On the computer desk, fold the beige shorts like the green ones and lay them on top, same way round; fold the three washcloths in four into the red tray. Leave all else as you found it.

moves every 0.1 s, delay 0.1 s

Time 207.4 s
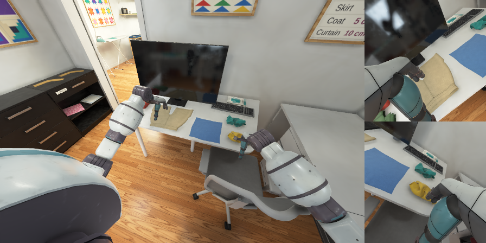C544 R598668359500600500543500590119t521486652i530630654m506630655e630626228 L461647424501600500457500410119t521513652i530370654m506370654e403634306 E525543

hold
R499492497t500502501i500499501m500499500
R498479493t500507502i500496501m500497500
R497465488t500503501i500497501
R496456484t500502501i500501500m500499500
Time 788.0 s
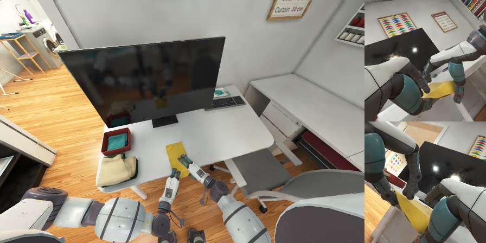C549 R506702323450567555454426550097t521500654i530618655m506617654e597651188 L493697306515566573487575435011t522459654i530428655m506427655e378630257 E495548

Rt500508500i500495500m500496500 Lt501484495i500511496m500506498
Rt500499499i500502499m500499500
Rt500498500i500501500m500501500 Lt501491497
Rm500502500 Lt500494499i499505499m500501500
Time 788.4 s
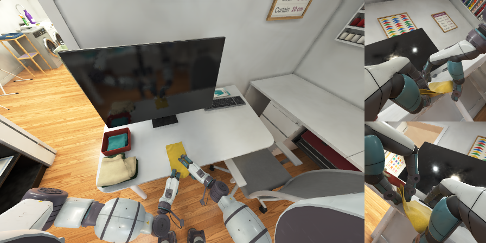C549 R506702323450567555454426549093t521503653i530617655m506615654e597651188 L493697306515566573487575435000t522452652i530432653m506431653e378630257 E495548

Ri500499500 Lt500497499i499504499
Lt500499500i500503500m500500501
R501499500t500502500i500498500m500497500 Lt501492498i500507498m500503499
R501497499t500501500i500499500m500499500 L499501499t502481493i500514495m500506497
R502496498t501510501i500494501m500496500 L499502498t504470486i499521490m501510495
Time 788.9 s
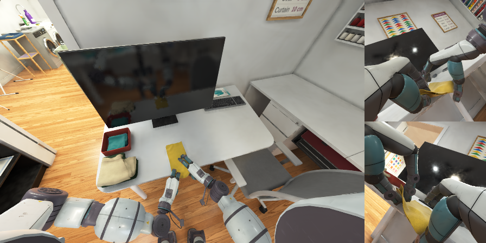C549 R506701323450567555454426549098t521499654i530617655m506617654e597651188 L493697306515566573487575435000t522452652i530433654m506431654e378630257 E495548

R502496497t500501500i500498500m500498500 Lt504470486i499522490
R502496497t500503500i500496500m500495500 Lm501508496
R502496497t500500499m500495500
R502497497t500504499i500497499m500495500 Lt506471487i502523490m500508497
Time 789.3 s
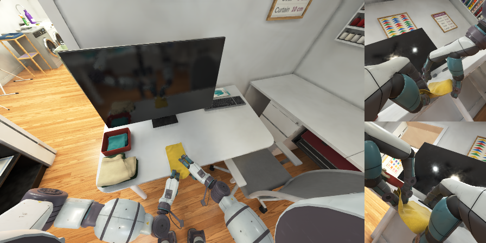C549 R507700322450567555454426549089t521503654i530613655m506612654e599650187 L493698306515566574487575435000t519450651i526432654m506434652e378630257 E495548

R502499495t500503500i500496500m500495500
R503499494t500504500i500496500m500495500e495499491
R503499494t500505500i500494500m500495500e494499490 Lt505470487i499523490m501508496
R502499494t500507500m500495500e498498492 L500500500
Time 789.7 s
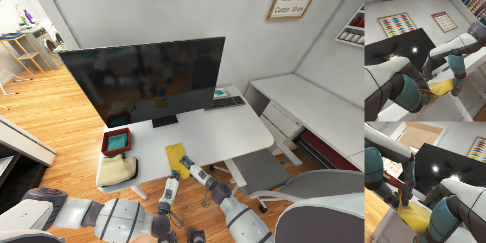C549 R508699320450567555454426549079t522507653i530608655m506606654e598649184 L493698306515566573487575435000t521450652i531434654m506435653e378630256 E495548

R502500494t500504500i500495500m500495500e501497494 Lm501509496
R503500494t500505500i500495500m500495500e501497494 Lt505470486
R504499495t500504500i500495500m500495500e502497494 Li498523489
R504498495t500506500i500495500m500495500e503497495 Lt505469486
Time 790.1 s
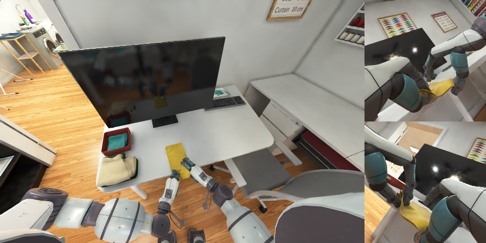C549 R509699318450567555454426549067t522513653i530602655m506600654e598648182 L493698306515566574487575435000t521450652i531434655m507435653e378630257 E495548

R503498496t500504500i500495500m500495500e503497494
R503497496t500505500i500495500m500495500e502497494
R503499495i500495500m500495500e502497495
R504498496t500506500i500495500m500495500e502497495
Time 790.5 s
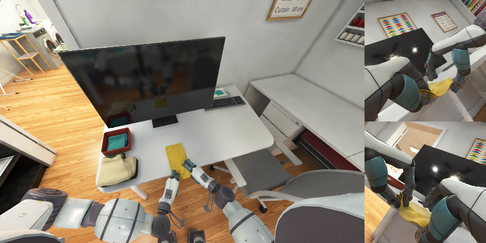C549 R510698315450567555454426550055t522519653i530596655m506594654e600647179 L493698306515566573487575435000t521450652i530434655m507435653e378630256 E495548

R503498496t500508500i500495500m500495500e503497496
R503498496t500510500i500495500m500495500
R503498496t500504500i500495500m500495500
R503498497t500504500i500495500m500495500
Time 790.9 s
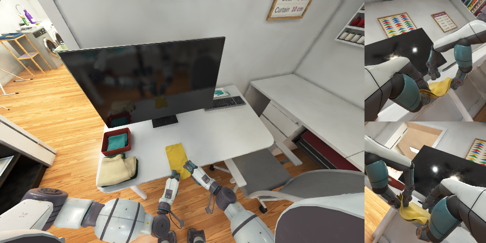C549 R512697314450567555454426549040t522528653i530589655m506587654e601646178 L493698306515566573487575435000t521450652i530434655m507435653e378630257 E495548

R503498496t500504500i500495500m500495500
R503497497t500507500i500495500m500495500
R504498497t500505500i500495500m500495500
R503499497t499505500i500495500m500495500
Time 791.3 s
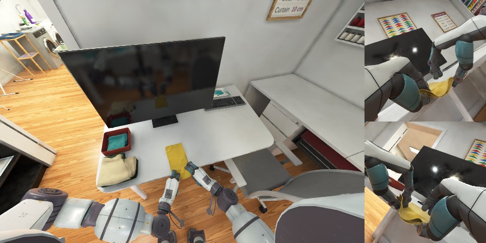C549 R513696313450567555454426549029t522533653i529583655m506581654e602644177 L493698306515566573487575435000t521450652i530434655m507435653e378630257 E495548

R503501497t499504500i500495500m500495500
R502502498t500505500i500495500m500495500
R502503498t500505500i500495500m500495500
R501503498t500505500i500495500m500495500
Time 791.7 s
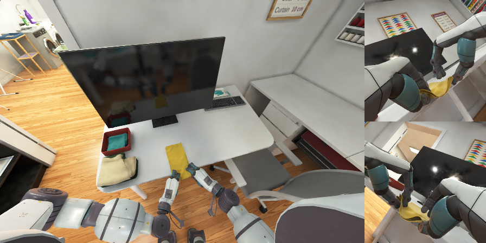C549 R514696312450567555454426549018t521538653i529577655m506575655e602644175 L493698306515566573487575435000t521450652i530434655m507435653e378630257 E495548

R501503498t500505500i500495500m500495500
R501502499t500505500i500495500m500495500
Rt500505500i500495500m500495500
Rt500505500i500495500m500495500
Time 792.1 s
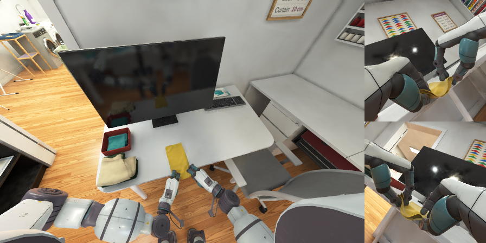C549 R515697311450567555454426549006t522544654i529571655m506569655e601644175 L493698306515566573487575435000t521450652i530434655m507435653e378630257 E495548

Rt500505500i500494500m500495500
Rt500505500i500494500m500495500
Rt500506500i500494500m500495500
Rt500507500i500493499
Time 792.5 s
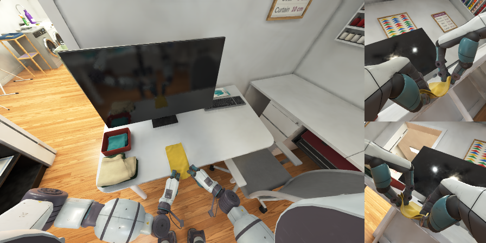C549 R515697311450567555454426549000t522548654i530567656m506563655e601644175 L493698306515566573487575435000t521450652i530434655m507435653e378630257 E495548

Rt501512496i500491497m500497498
Rt502526490i499481493m500493496
Rt504538483i498473488m501489494
Rt505539482i498471487m501489495
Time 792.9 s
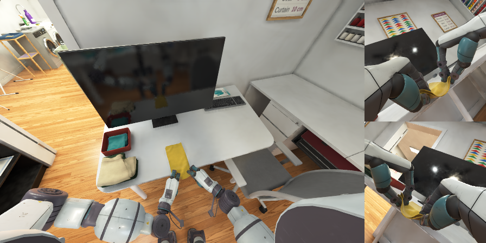C549 R515697311450567555454426549000t521550654i530565656m506558653e601644175 L493698306515566573487575435000t521450652i530434655m507435653e378630257 E495548

Rm501491495
hold
hold
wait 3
R498495503499500500500 L499495503498500499500e496495505
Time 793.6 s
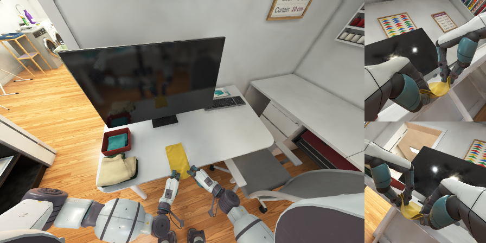C549 R515697311450567555454426549000t521551654i531565656m505556652e601644175 L493698306515566573487575435000t521450652i530434655m507435653e378630257 E495548

R496490506497500499500 L497489507496500499500e492490507
R494483510495500499500 L494482512495500499500e487485507
R494480513494500498500 L493479514494500498500e484482506
R492477515493500498500 L492477515493500498500e482479506
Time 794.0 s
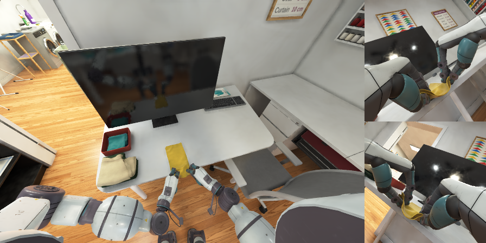C549 R513693314451570551454429553000t521551654i531565656m505556652e615641185 L492693309516570570488572431000t521450652i530434655m507435653e374625259 E495548

R491475516492500498500 L491475516492500498500e482478506
R490474516492500498500 L490475517492500498500e481476506
R491476516492500498500 L490475518492501497500e482476506
R490476517493500498500e529476569 L490475518493501497500m500510495e482475506
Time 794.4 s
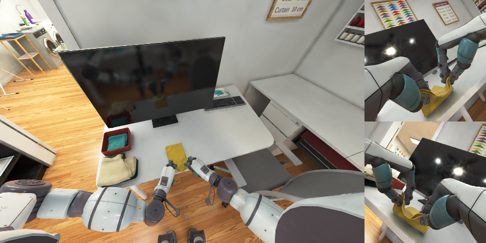C549 R509683320454577544452436560000t521551654i531565656m505556652e637631218 L488683315518576562490564424000t521450652i530434655m507435654e366616262 E495548

R490477516493499498500e518479560 L489475517494500498500e483476506
R489476516494499498500e512481555 L489475517494500498500e485476505
R489476517494499499500 L488475518494500499500e485475504
R488476518494500499500 L488476519495500499500e485475504
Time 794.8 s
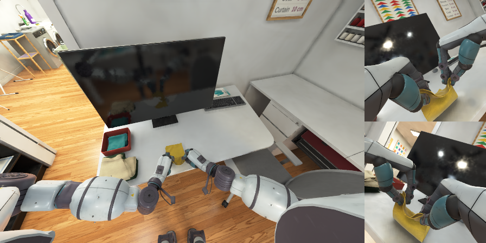C549 R505674326456582537450444566000t521551654i531565656m505556652e643623241 L484673322521581555491557418000t520450652i530434655m507435654e360606264 E495548

R488476519494500498500 L488475519495500498500e486475504
R487476519494500498500 L487477518494500498500e486474503
R487475519495499499500 L487476518494500498500e486473502
R487476518495500499500 L486476518495500499500
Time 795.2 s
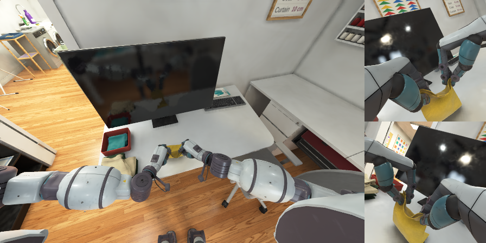C549 R500664334457585530449450570000t521551654i531565656m505556652e643617258 L479664329522585548493551414000t520450652i530434655m506435654e354595265 E495548

R487477517494500498500 L487477517494500499500
R486478516494500498500 L485478517494500498500
R485477517494500499500 L485478517495500498500
R483478515495500499500 L484479515495500499500e488473497
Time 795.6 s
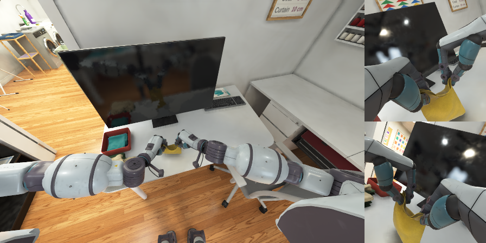C549 R495655340459588523448457574000t521551654i531566656m505556652e639613272 L473655336524588541494544410000t520450652i530434655m506435654e349585264 E495548

R483478514496500499500 L484478514496500499500e488473497
R483478514497500499500 L482478514497500499500e488474494
R482479514497500499500 L481479513497500499500
R480477514498500499500 L479476514497500499500
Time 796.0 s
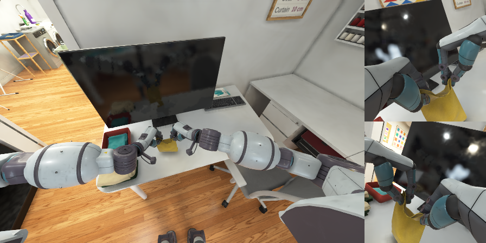C549 R488647346460590518448462576000t521551654i531566656m505556652e633611284 L466646341526589537494539408000t520450652i530434655m506435654e344575262 E495548

R478477513497500499500 L478477513497500499500
R477478513497500499500e479493529 L477478513497500499500
R478480512498500499500 L478480512
R486487507 L486487508498500500500
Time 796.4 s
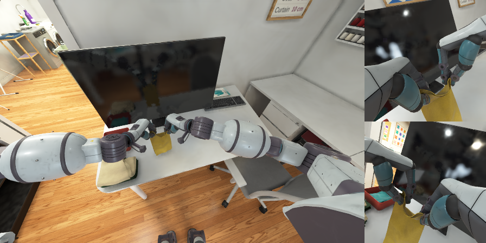C549 R479638352462591514447466577000t521551654i531566656m505556652e624609295 L458637346527590533495536407000t520450652i530434655m506435654e339566256 E495548

R495496502499500500500 L495496502
hold
hold
hold
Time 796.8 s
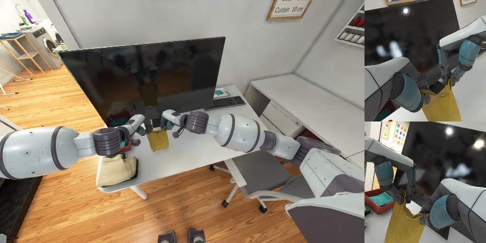C549 R476635353462591513447466578000t521551654i531566656m505556652e623609297 L455635348527591532495534406000t520450652i530434655m506435654e339564255 E495548

hold
R499501501 L499501501
L499502502
R500501501
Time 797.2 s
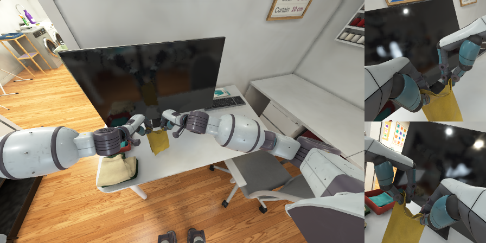C549 R476636353462591513447466578000t521551654i531566656m505556652e623609297 L455635348527591532495534406000t520450652i530434655m506435654e339564255 E495548

hold
hold
hold
hold
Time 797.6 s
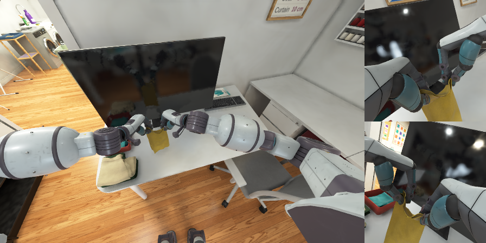C549 R476636353462591513447466578000t521551654i531566656m505556652e623609297 L455635348527591532495535406000t520450652i530434655m506435654e339564255 E495548

hold
hold
hold
R490493504499500499500 L490493504499500499500
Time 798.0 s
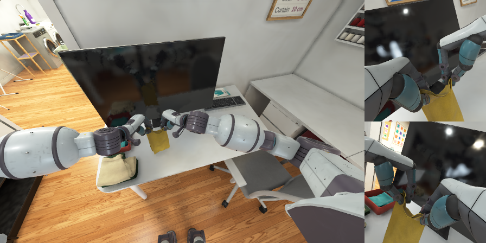C549 R476636353462591513447466578000t521551654i531566656m505556652e623609297 L455635348527591532495535406000t520450652i530434655m506435654e339564255 E495548

R480486508498500499500 L480486508498500499500
R473481510497500499500 L473482510498500499500e491479483
R473485508497500499500 L473485508497500499500
R474487507497500499500 L474487507497500499500
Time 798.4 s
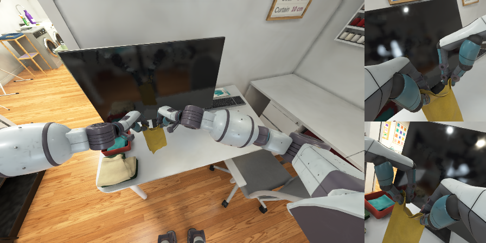C549 R469631356463592510446469579000t521551654i531566656m505556652e613608305 L448630351528591530495532406000t520450652i530434655m506435654e336558249 E495548

R475489506e474496520 L475488507497500499500
R475491505498500500500 L474491505
R474493504 L473493504499500500500
R471494504 L471495503499500500500
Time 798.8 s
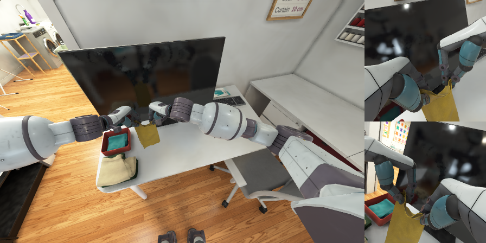C549 R458627358463593507446472579000t521551654i531566656m505556652e603607312 L437626353529592527495529405000t520450652i530434655m506435654e333553241 E495548

R470494503500501499500 L470494503499500500500
R470494503 L470494502
R469494502499500500500 L469495502499499500500
R469496501499500500500e469499512 L469496502
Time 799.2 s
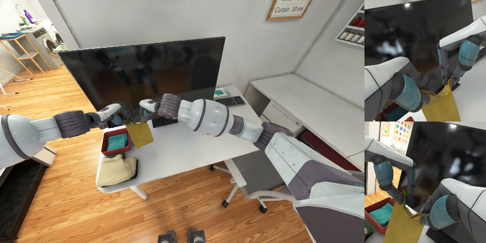C549 R446624359464593507446473580000t521551654i531566656m505556652e590608317 L425624354529592526495528404000t520450652i530434655m506435654e331550233 E495548

R468496501e469498511 L468496501499500500500
R468496501e468499510 L467497500
R468497499499500500500e468500508 L468496499499500499500
R468499497 L468499498
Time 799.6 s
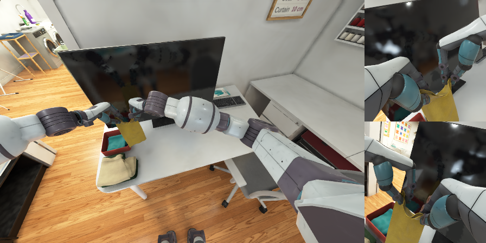C549 R435623360464593506446474580000t521551654i531566656m505556652e580607321 L413622355529592525495528404000t520450652i530434655m506435654e330549226 E495548

R469498498 L469498498499500500500
R470499497 L469500497
R470500496 L470500495
R470500494e471499503 L470500494
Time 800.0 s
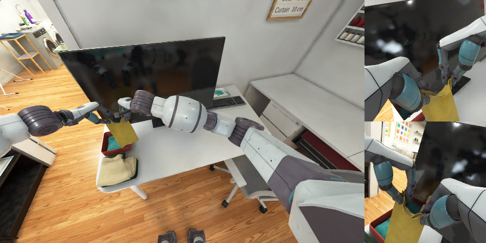C549 R421622358464593505446475580000t521551654i531566656m505556652e564609323 L399622353529593524495526404000t520450652i530434655m506435654e329547216 E495548

R470500493 L470500493
R470500493 L470500493
R470501492 L470501492
R472500492 L472501492
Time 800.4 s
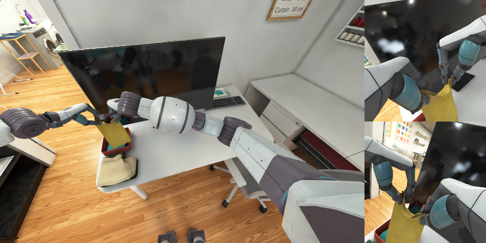C549 R408623356464593505446475580000t521551654i531566656m505556652e552609323 L387622351529593524495526404000t520450652i530434655m506435654e329547209 E495548

R475500492 L475501492
R480501492e480498500 L479501493
R484501494 L484501494
R492500498 L491500497
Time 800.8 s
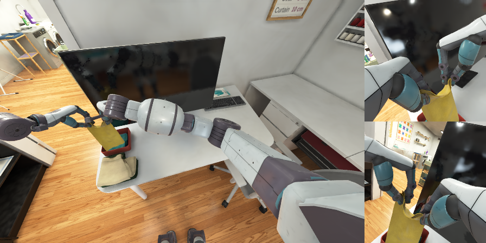C549 R399623353464593505446475580000t521551654i531566656m505556652e544608323 L377622348529593524496526404000t520450652i530434655m506435654e330546204 E495548

R497500499
hold
hold
L500500500
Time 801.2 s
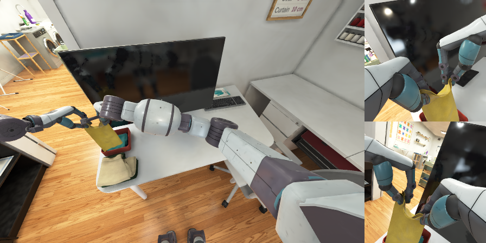C549 R397623352464593505446475580000t521551654i531566656m505556652e543608323 L376622347529593524496526404000t520450652i530434655m506435654e330546203 E495548

hold
hold
hold
hold
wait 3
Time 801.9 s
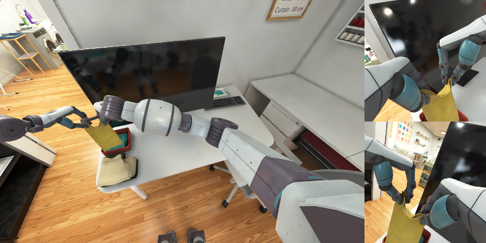C549 R397623352464593505446475580000t521551654i531566656m505556652e543608323 L376622347529593524496526404000t520450652i530434655m506435654e330546203 E495548

R499500503 L500501503
R499501507 L499502506
R498502510 L499504508
R499505511 L499507509
R499509509 L500511508
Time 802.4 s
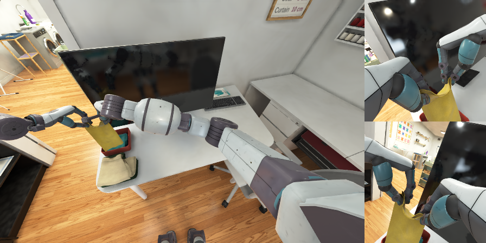C549 R396623355464593505446475580000t521551654i531566656m505556652e543608323 L375623349529593524496526404000t520450652i530434655m506435654e329547206 E495548

R500513507 L500513506
R500515506 L499514505
R499513507501500500500 L499513507501500500500
R498511509502500501500 L498511510502500501500
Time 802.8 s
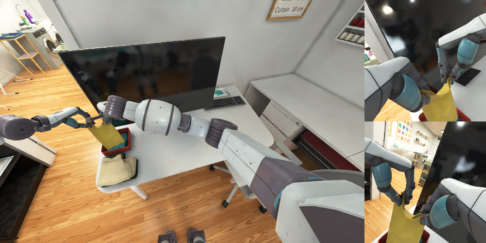C549 R396628358464593505446475580000t521551654i531566656m505556652e543610322 L375628352529593524496526404000t520450652i530434655m506435654e329547211 E495548

R497510512502500501500 L496510512502500501500
R496508513502500501500e498498501 L496508513502500501500
R496506514503500501500 L496506514502500501500
R496505514503500501500 L496505514503500501500
